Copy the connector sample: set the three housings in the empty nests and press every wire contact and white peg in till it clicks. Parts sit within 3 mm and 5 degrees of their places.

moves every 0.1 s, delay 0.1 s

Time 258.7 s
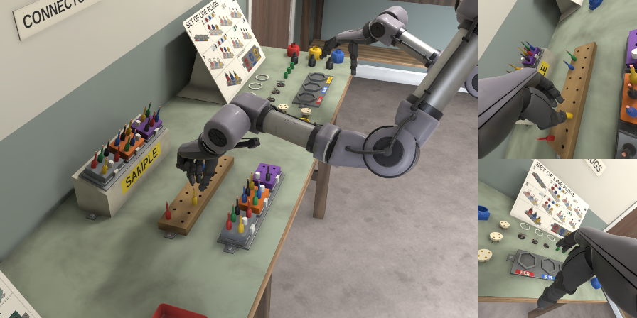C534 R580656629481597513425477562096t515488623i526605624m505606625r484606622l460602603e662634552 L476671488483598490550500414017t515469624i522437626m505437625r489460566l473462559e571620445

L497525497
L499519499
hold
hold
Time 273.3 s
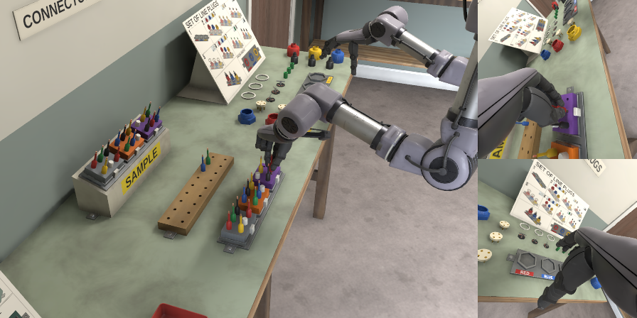C534 R580656629481597513425477562096t515488623i526605624m505606625r484606622l460602603e662634552 L522676515480598496518500402002t515463624i521446625m505445626r488457555l472460551e605634456

L501504500
L501509499
L503513498
L504514497
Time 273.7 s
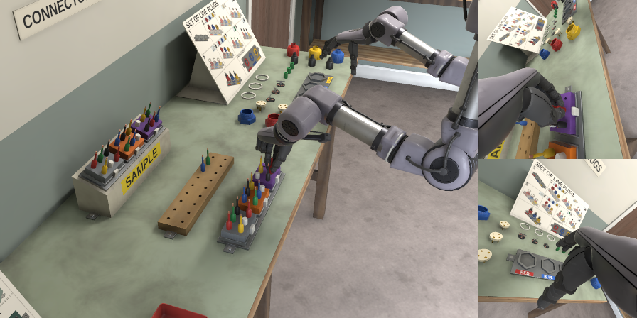C534 R580656629481597513425477562096t515488623i526605624m505606625r484606622l460602603e662634552 L522678515479598496519500402002t515463624i521446625m505445626r488457555l472460551e605634456

L506515496
L508519495
L508519495t505467483i499515493m500518490
hold
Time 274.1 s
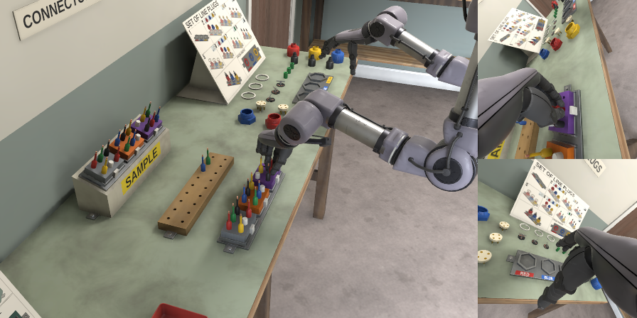C534 R579655629481597513425477562096t515488623i526605624m505606625r484606622l460602603e662633552 L522679515477597497519502402001t514463623i521447624m505445625r488457555l472460551e607634455

hold
L503508499
L500500501
L499497502
L499495502
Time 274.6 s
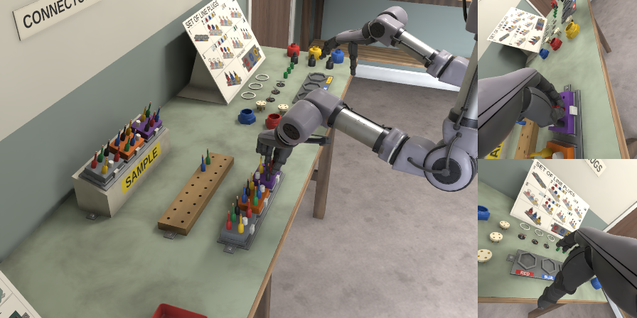C534 R580656629481597513425477562096t515488623i526605624m505606625r484606622l460602603e662634552 L522679514479598496519500402001t514462623i521447624m505445625r488457555l472460551e606634456

hold
Lt504475489i499511495m500516492
L500499500t503478491i499510496m500514493
hold
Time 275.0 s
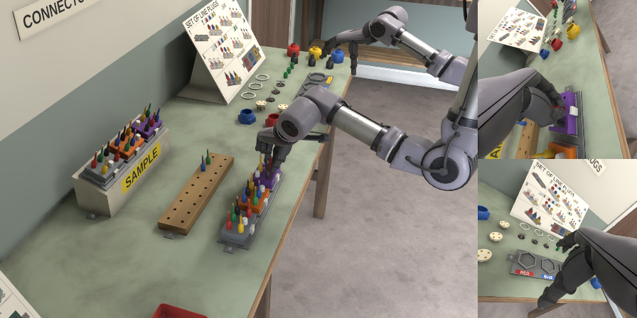C534 R580655629481597513425477562096t515488623i526605624m505606625r484606622l460602603e662634552 L522678515479598496518500402002t515462623i521447624m505444626r488457555l472460551e605634456

hold
hold
L500502500t501488496i500505498m500507497
L500504500t500499500i500499500m500501500
